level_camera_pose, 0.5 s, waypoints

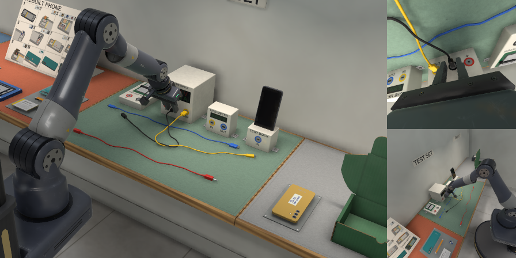R -20 855 1591, 28 86 44, -85 0 53, 25. Base. Camera 910, 4 51 86, 100 -7 0
R495714648528586544415500553025 B500500500

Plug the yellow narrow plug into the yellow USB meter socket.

R496703640531586541420500559025
